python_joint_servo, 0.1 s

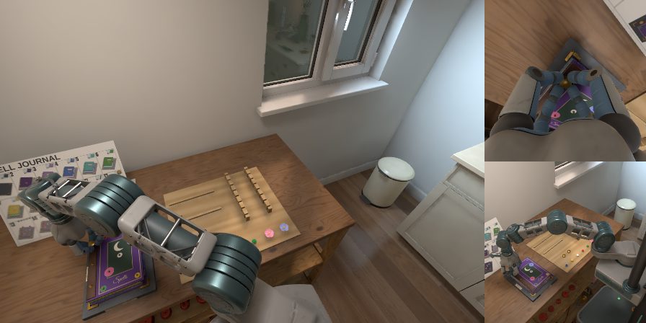R joints -39 -11 59 56 0 65 144, 523 499 81, -1 0 -100, -7 -100 0, 18, tips 0 -18 157, 19 0 157, 0 19 156, -18 0 157. Torso joints 577. Base. Camera 18 136 794, 69 -24 -69, -33 -94 0
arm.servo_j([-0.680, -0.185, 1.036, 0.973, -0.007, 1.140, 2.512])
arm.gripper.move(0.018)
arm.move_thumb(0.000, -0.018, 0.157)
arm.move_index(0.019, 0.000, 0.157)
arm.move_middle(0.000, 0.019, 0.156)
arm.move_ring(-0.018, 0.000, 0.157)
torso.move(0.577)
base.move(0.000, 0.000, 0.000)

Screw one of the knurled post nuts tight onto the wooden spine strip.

arm.servo_j([-0.697, -0.163, 1.034, 0.977, -0.009, 1.138, 2.648])
arm.gripper.move(0.023)
arm.move_thumb(0.000, -0.021, 0.157)
arm.move_index(0.022, 0.000, 0.157)
arm.move_middle(0.000, 0.023, 0.156)
arm.move_ring(-0.021, 0.000, 0.157)
